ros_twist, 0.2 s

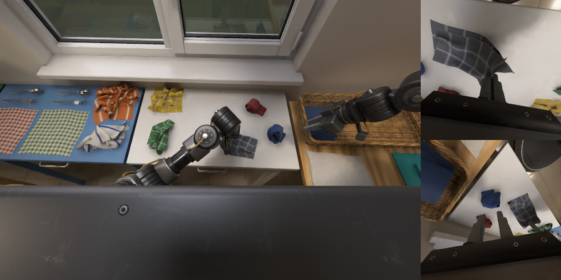R 445 -378 979, 24 33 -91, -80 60 0, 28. L 456 -59 875, 27 -4 -96, 16 99 0, 3. Base. Head 0 64. Camera 112 -1 1539, 44 0 -90, 0 -100 0

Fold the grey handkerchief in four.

right_twist: {linear: {x: 0.000, y: 0.000, z: 0.000}, angular: {x: 0.00, y: 0.00, z: 0.00}}
right_gripper: {position: 0.028}
left_twist: {linear: {x: -0.010, y: -0.037, z: 0.114}, angular: {x: 0.02, y: -0.07, z: 0.07}}
left_gripper: {position: 0.004}
cmd_vel: {linear: {x: 0.000, y: 0.000}, angular: {z: 0.00}}
head: {pan: 0.00, tilt: 0.00}
